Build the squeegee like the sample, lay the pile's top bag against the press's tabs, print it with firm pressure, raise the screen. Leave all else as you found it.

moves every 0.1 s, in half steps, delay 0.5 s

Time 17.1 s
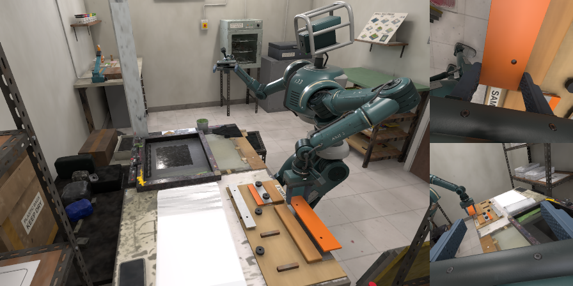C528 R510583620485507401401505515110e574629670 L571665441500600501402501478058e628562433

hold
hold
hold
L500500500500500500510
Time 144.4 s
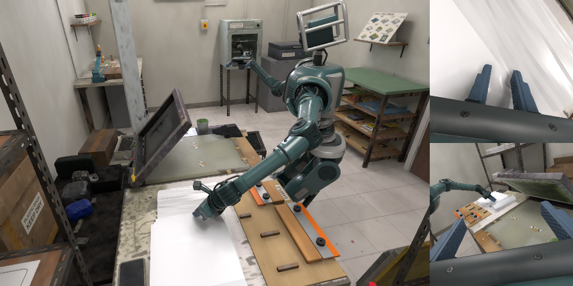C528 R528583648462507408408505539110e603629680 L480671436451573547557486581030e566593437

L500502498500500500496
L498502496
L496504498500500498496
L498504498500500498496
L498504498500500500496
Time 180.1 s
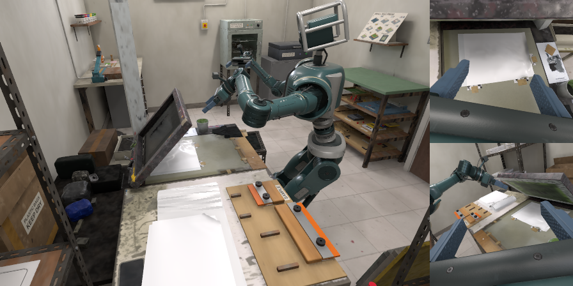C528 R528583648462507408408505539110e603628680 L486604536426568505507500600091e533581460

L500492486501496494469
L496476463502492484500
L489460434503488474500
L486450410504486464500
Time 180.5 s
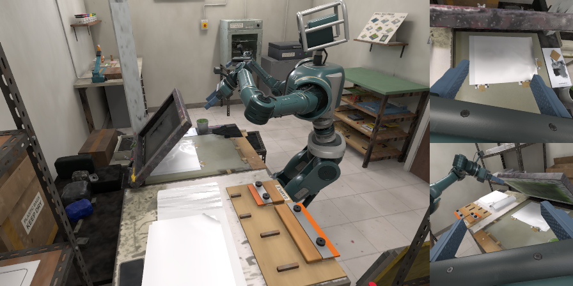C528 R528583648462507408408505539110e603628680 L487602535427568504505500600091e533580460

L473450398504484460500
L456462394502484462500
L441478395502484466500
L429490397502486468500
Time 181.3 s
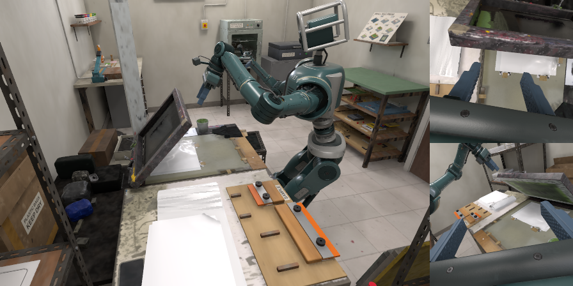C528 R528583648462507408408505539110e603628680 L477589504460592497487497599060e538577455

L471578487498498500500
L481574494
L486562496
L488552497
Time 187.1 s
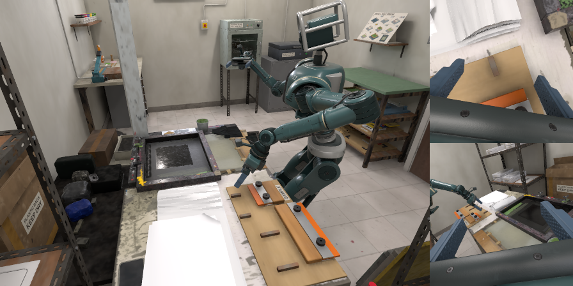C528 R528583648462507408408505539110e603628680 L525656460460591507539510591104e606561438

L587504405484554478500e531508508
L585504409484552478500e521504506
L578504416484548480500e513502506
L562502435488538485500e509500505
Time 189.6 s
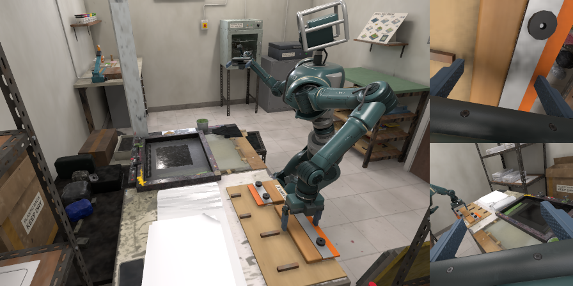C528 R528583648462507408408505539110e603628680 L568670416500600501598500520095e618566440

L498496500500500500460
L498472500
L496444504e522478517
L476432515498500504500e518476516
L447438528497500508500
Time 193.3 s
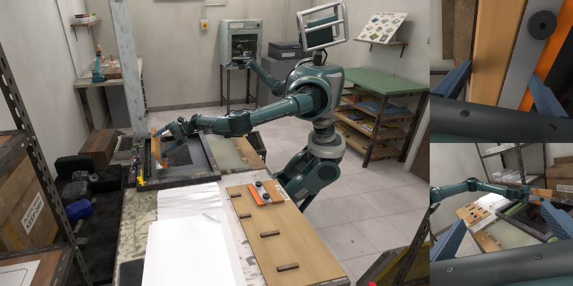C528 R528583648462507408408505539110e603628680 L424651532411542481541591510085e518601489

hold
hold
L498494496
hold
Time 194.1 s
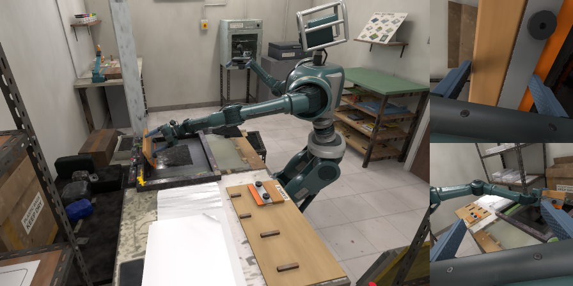C528 R528583648462507408408505539110e603628680 L413656540409536480535593508085e516604508

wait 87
L500510504497500510500
L497522508496500516500
L497526510496502514500
L498518504497500508500
L502520500
L504530500502500500500
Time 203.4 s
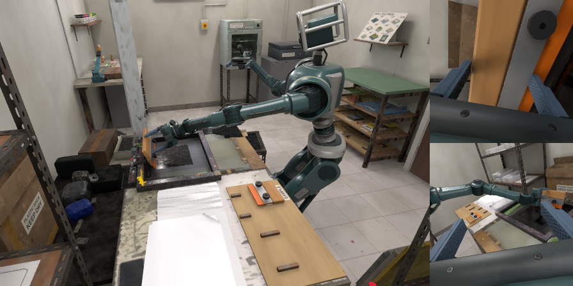C528 R528583648462507408408505539110e603628680 L413656540409535479534594508085e516605509

hold
L502532500
hold
hold
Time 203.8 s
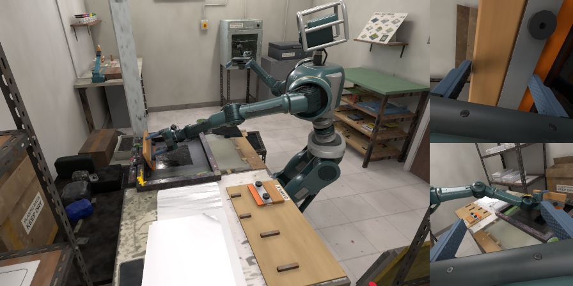C528 R528583648462507408408505539110e603628680 L412659541406526479525597505085e517607516

hold
hold
L506532501504500478500
L512532501508500463500
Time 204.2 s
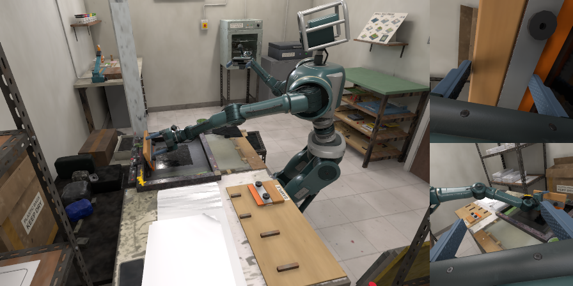C528 R529583648462507408408504539110e603628680 L412659541405524479524597505085e517608517

L531532508511502455500
L547532513511502457500
L557530516507502471500
L562526519e500476466
L566524518e499482472
L567524516e501488474
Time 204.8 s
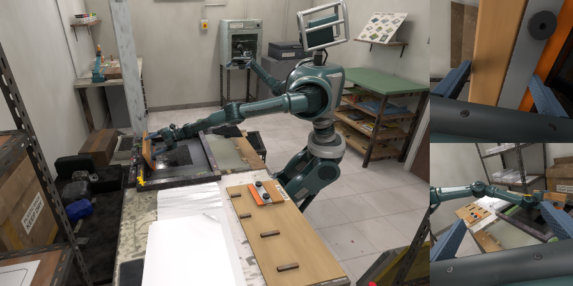C528 R528583648462507408408505539110e603628680 L414660541412543480542590509085e516602513

L565524515e503492476
L565524515e502496480
L565524515503500494500e502498484
L565524513e502500486
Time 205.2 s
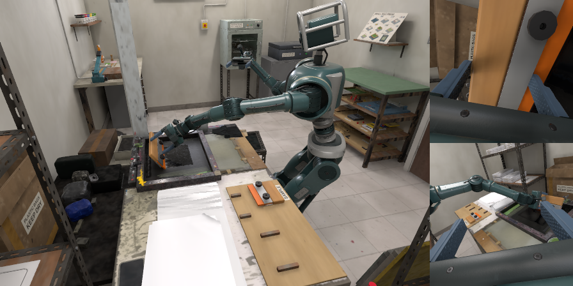C528 R528583648462507408408505539110e603628680 L426661544417552481551585511085e515596506

L567524516e501498492
L567524516
L567524514
L565524511
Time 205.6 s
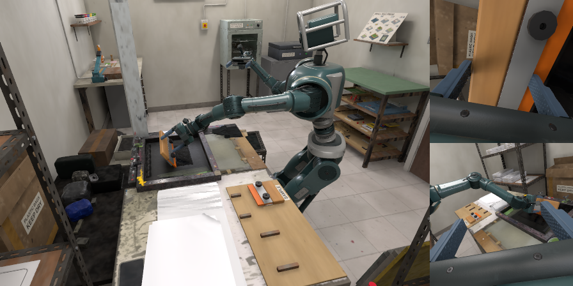C528 R528583648462507408408505539110e603628680 L437661547417552481551585511085e515593502

L563524511
L557524512
L537524508
L520524502
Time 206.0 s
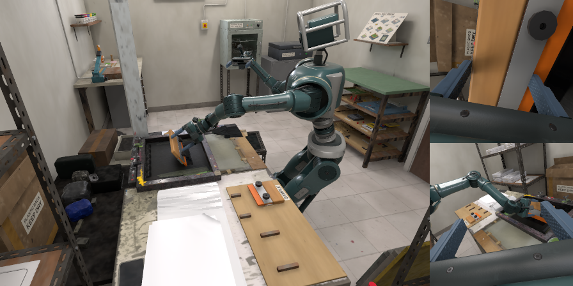C528 R528583648462507408408505539110e603628680 L449661550417552481551585511085e515592500

hold
hold
hold
hold
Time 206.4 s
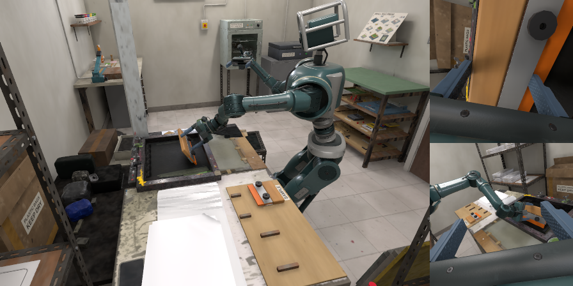C528 R528583648462507408408505539110e603628680 L460661552417552481551585511085e515592500

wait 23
L510520499
L510494499
L510462499
L504424498
L507408493502500500500
L518422468501500494500
L531444441501500490500e525452424
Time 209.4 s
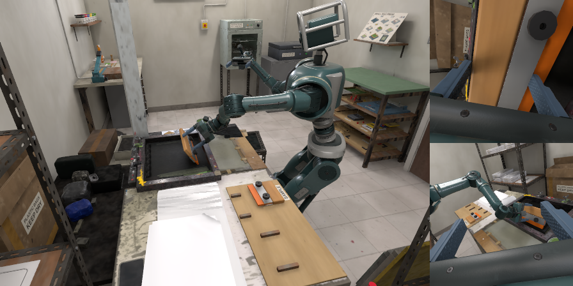C528 R528583648462507408408505539110e603628680 L461661552418554481553584511085e515591500

L546472413504500484500
L558494394504500480500
L563504384504500478500
L563508384503500476500
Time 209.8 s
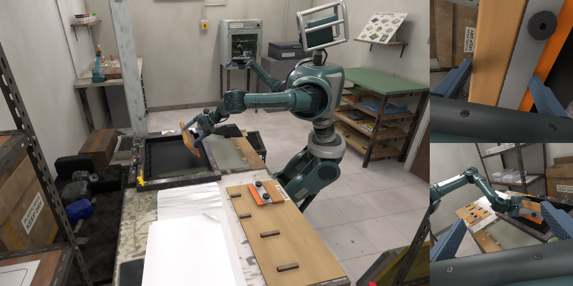C528 R528583648462507408408505539110e603628680 L463645549420557482556582512085e517582491

L564508382503500476500
L566506383504500478500
L566506383504500478500
L566506383502500478500
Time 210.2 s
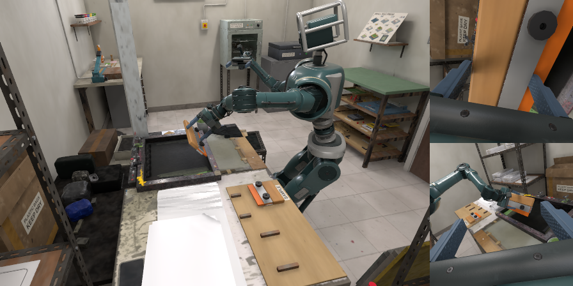C528 R528583648462507408408505539110e603628680 L475642527429569485567573515085e528578467

L566506383503500476500
L565506385505498476500
L566506383503498476500e631566479
L568506381503500476500
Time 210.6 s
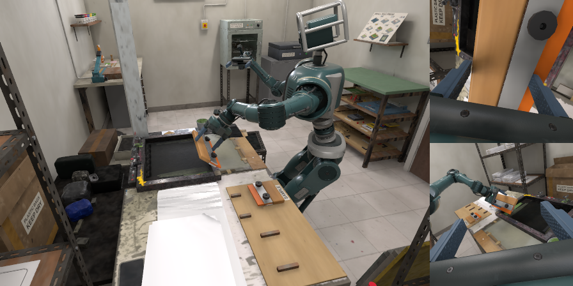C528 R528583648462507408408505539110e603628680 L488644505441580488578560517085e553586443

L567506385505500476500
L567506385503500476500e586528508
L571506385503500476500e571524512
L577508388503498476500e563516513
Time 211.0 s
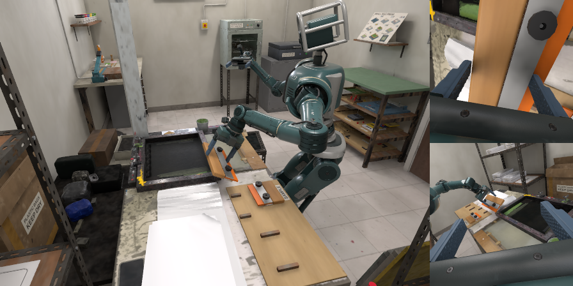C528 R528583648462507408408505539110e603628680 L502645480456590491588544519085e583600433

L584514395502498478500e565504513
L593520406502500482500e568500518
L604524417502500484500e574504524
L611528428502500486500e573500528
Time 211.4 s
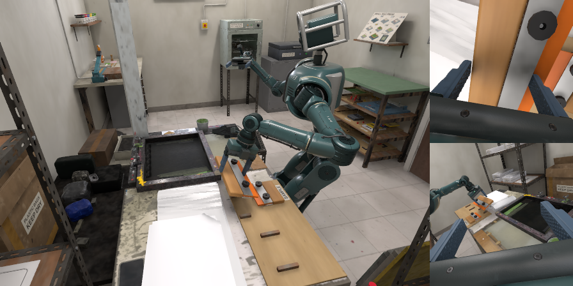C528 R528583648462507408408505539110e603628680 L518647452475597496595525519085e603608435

L612532434500500486500e573494530
L609532440499500488500e567472528
L596530448501500490500e556460522
L581530457501500490500e537436510
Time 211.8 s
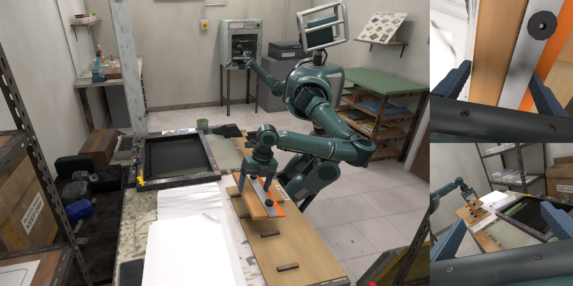C528 R528583648462507408408505539110e603628680 L538652432489599499597512520085e618609439

L550538471e514428498
L521548488e499438492
L506542499e485466488
L502526500500500498500e491484493
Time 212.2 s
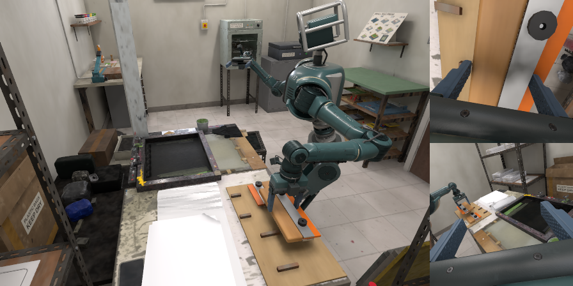C528 R528583648462507408408505539110e603628680 L561659419497600500598503519085e633605445

L500510500e492494495
Le496496498
hold
hold
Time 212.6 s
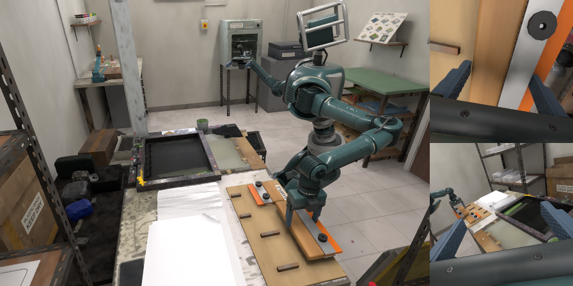C528 R528583648462507408408505539110e603628680 L568670415499600500598501520085e634593444

hold
L500496502500500498518e498488498
L500494502e494480495
Le492480495
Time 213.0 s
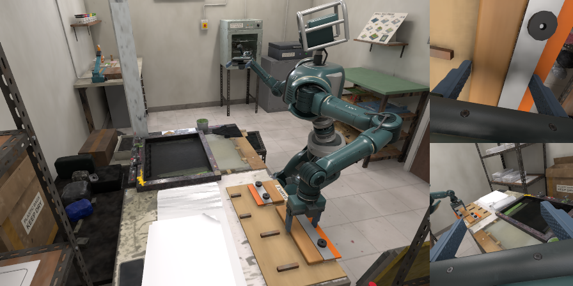C528 R528583648462507408408505539110e603628680 L568671415499600501598501520085e633592444

L502494500e494478497
L502472498e496456500
L498444504500498502500e500448504
L484434518502490504500e503460506
L468440535505480507500e507480507
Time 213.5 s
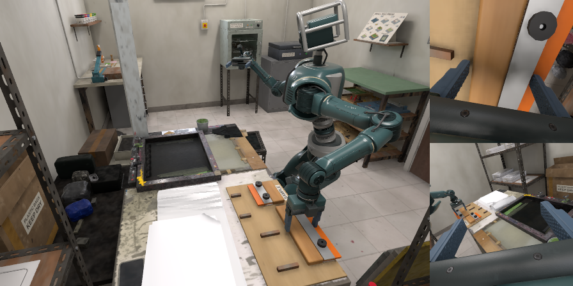C528 R528583648462507408408505539110e603628680 L568670415500600501598500520099e632589443

L443462562511466513500
L422486584516454520500
L411498595518448522500e487518488
L411498597518446520500e478524483
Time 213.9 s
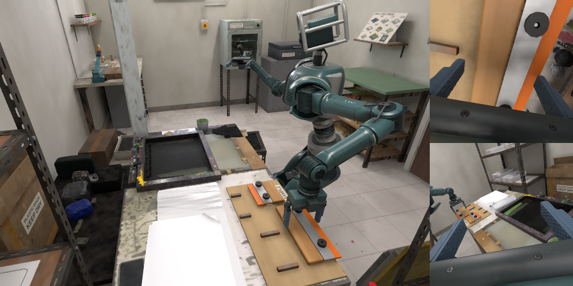C528 R528583648462507408408505539110e603628680 L567660417499600501597501523103e633580444

L411498597518444522500e472522483
L411498595518444522500e466516480
L411496595518446522500e454522477
L411496593518446522500e436526475
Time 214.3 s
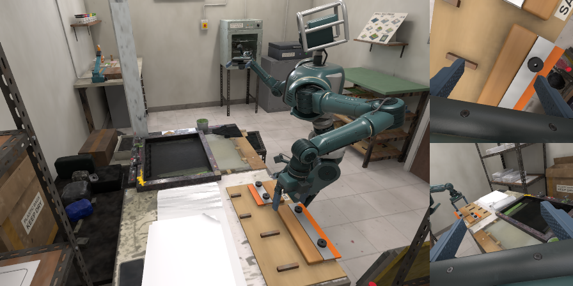C528 R528583648462507408408505539110e603628680 L554655431487599507587508549103e631581443

L413496593518446520500e423532471
Re500498500 L415496591518446520500e408536476
L415496589518446520500e390534479
L416496585518448520500
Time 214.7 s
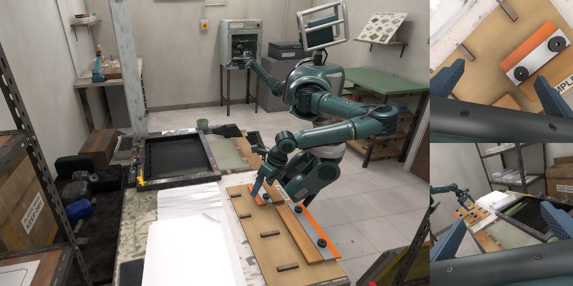C528 R528583648462507408408505539110e603628680 L534655452469595509558512581103e622585438

L420508582514452520500
L427524574508458517500
L441530558505470513500
L457528541503480508500
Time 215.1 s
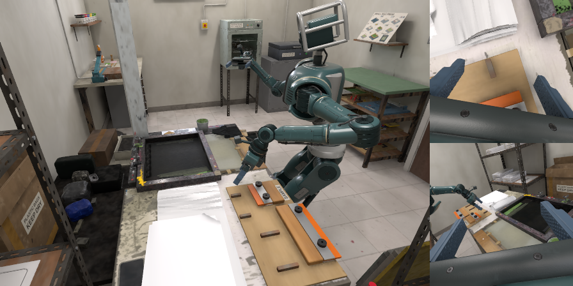C528 R528583648462507408408505539110e603628680 L515654472452588503519507598103e601593432

L477520524502488504500
hold
hold
hold
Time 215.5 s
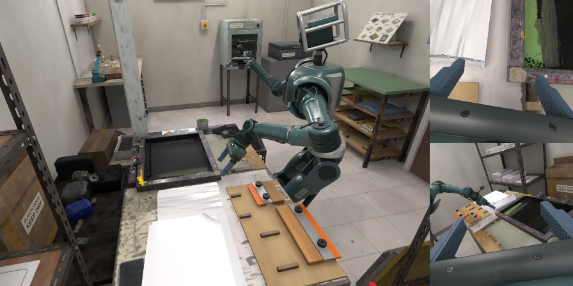C528 R528583648462507408408505539110e603628680 L497658490441580490484501599103e569592436

L488516497500500500460
L474532495500500500460
L472536495500500500460
L474532495500500500468
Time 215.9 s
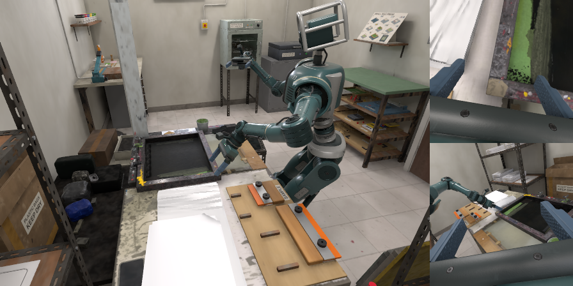C528 R528583648462507408408505539110e603628680 L494661493440579487478500598103e561591438

L478530496
L480526496
L488516497
hold
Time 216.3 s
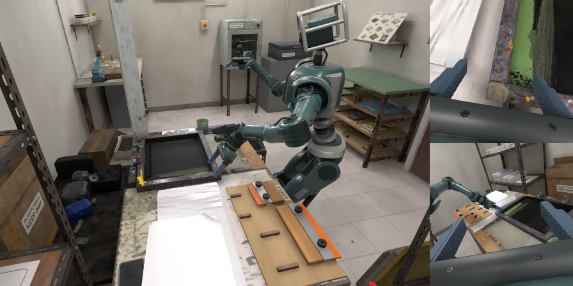C528 R528583648462507408408505539110e603628680 L491665492440579487478500598087e557591440

L500500500
hold
L500500502500500500460
L500500500500500500460
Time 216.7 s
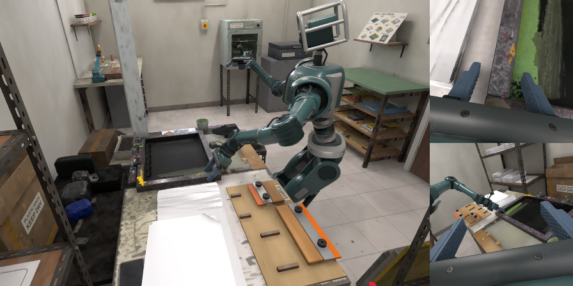C528 R528583648462507408408505539110e603628680 L486671491440579486478500598060e553592442

L500500500500500500460
L500500500500500500460
L500500500500500500464
hold
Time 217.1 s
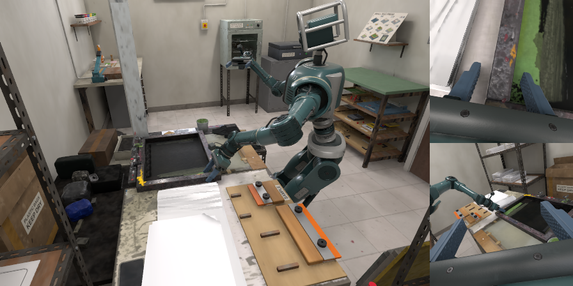C528 R528583648462507408408505539110e603628680 L486672491440579486478500598054e553592442

L500494500
L498472500502502496500
L494444497503502490500
L488424497503502490500
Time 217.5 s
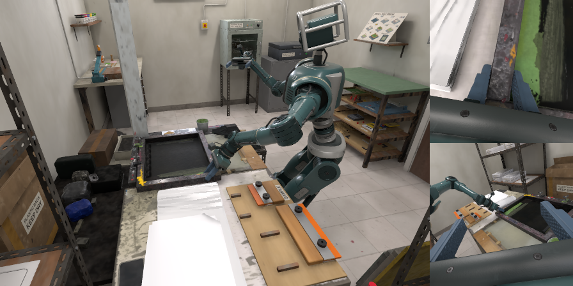C528 R528583648462507408408505539110e603628680 L486672491440579486478500597031e553592442

L485418494503502492500
L479416494503502492500
L475416493503502492500
L469416490503502492500
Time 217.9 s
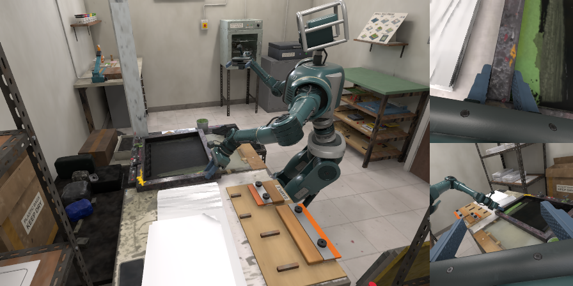C528 R528583648462507408408505539110e603628680 L485664491446583487477500597031e555591441

L465420490503502492500
L461422488503502492500
L457424487503502492500
L453426485503502492500
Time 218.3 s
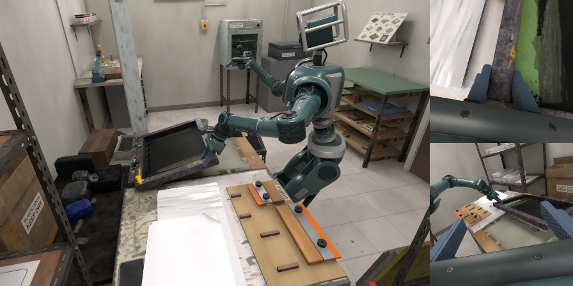C528 R528583648462507408408505539110e603628680 L481647490457589490478500597031e556589441

L449430484503502492500e465468528
L445432484503502492500
L443438484503502492500
L449448484503502492500
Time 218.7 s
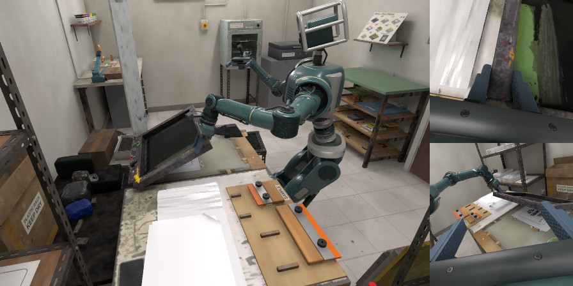C528 R528583648462507408408505539110e603628680 L473631488467594492478500597031e550585444

L457462485502502496500
L475478489
hold
hold
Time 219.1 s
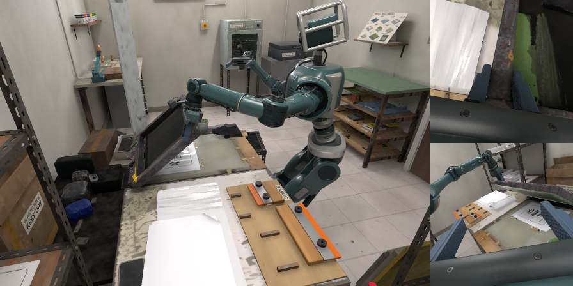C528 R528583648462507408408505539110e603628680 L463619486477597494478500597031e540577453

L497498494500502504500
hold
hold
L499500494500502504540
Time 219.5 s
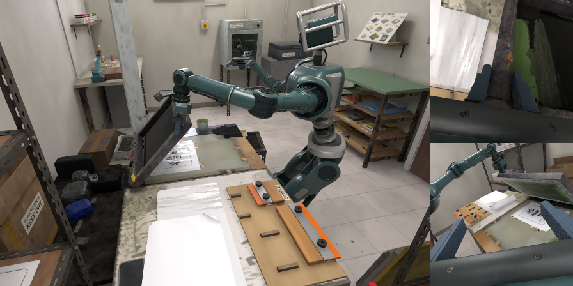C528 R528583648462507408408505539110e603628680 L458613485481598495478500597031e536575458

L498500496500502504540
L500502498500502504540
L500502500500500502540
L500500500500500500540
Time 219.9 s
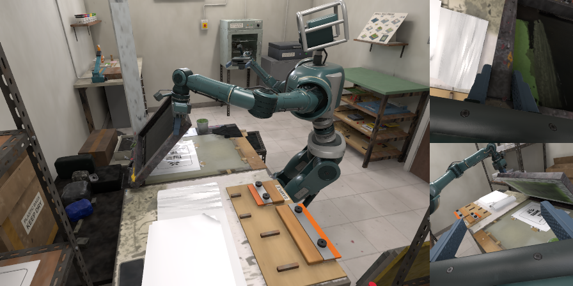C528 R528583648462507408408505539110e603628680 L457613485481598495478500597031e536574458

L500500500500500500533
hold
hold
hold
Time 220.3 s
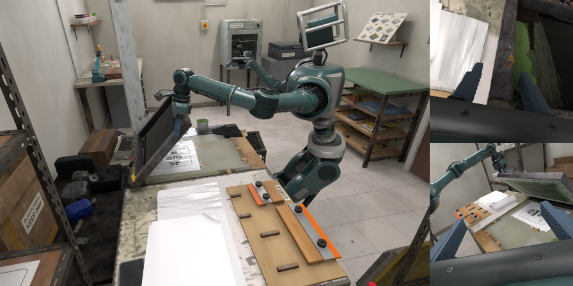C528 R528583648462507408408505539110e603628680 L457613484479598495478500598063e536575458

hold
hold
hold
L500496500
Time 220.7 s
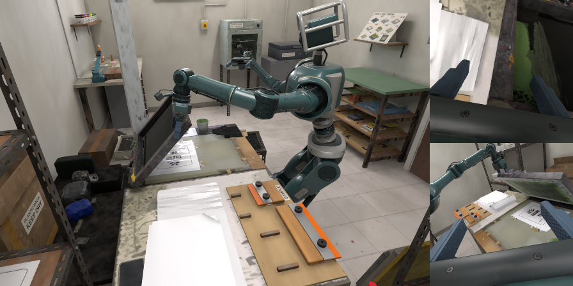C528 R528583648462507408408505539110e603628680 L457613484479598495478500598096e536575458

L506474503
L512448503
L516430504
L519420506
L530416519500502504500
L542422537499504510500
L556452561498508518500
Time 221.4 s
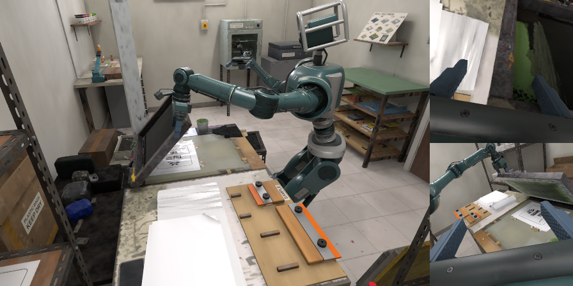C528 R528583648462507408408505539110e603628680 L459607484479598495478500598096e537573458

L565488582497510524500e527504471
L568506590499512526500e525506475
L568510594499512528500
L555522599499514530500
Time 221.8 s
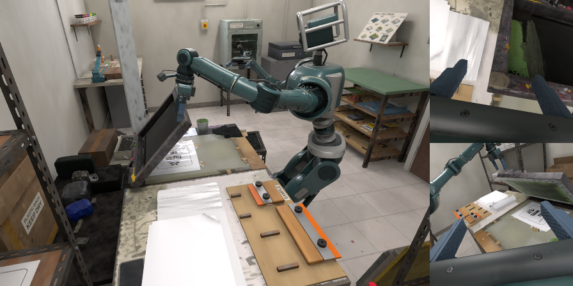C528 R528583648462507408408505539110e603628680 L465590489475597495480499598096e538568458

L543536601498516534500
L527548596498516534500
L514552586498516532500
L506544569499514526500e477500522
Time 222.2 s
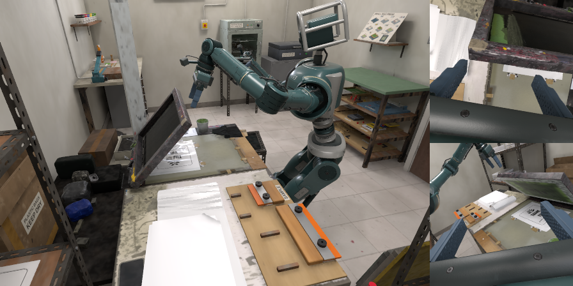C528 R528583648462507408408505539110e603628680 L480589508455589496488498599096e543569453

L505532549500508520500e482496520
L501516524499504510500
L499506506500502502500
hold
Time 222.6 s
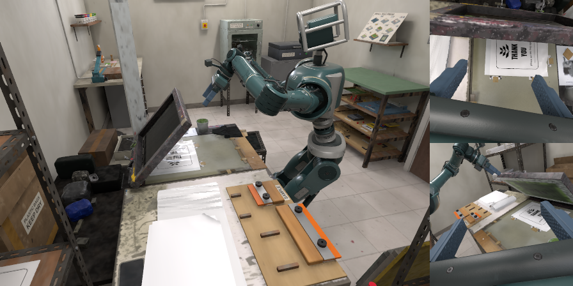C528 R528583648462507408408505539110e603628680 L486598528433575501500499600096e539570456

hold
L505508470500498498460
L511516439500494496460
L515524407501492492460
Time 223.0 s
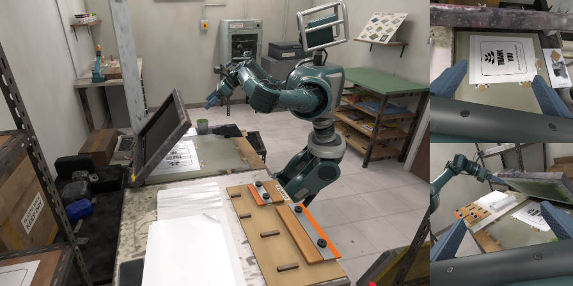C528 R528583648462507408408505539110e603628680 L486602535427568503504500600096e537570459

L519530389501490490465
L520534379501488490500
L520534377501488492500
L520534377501488492500
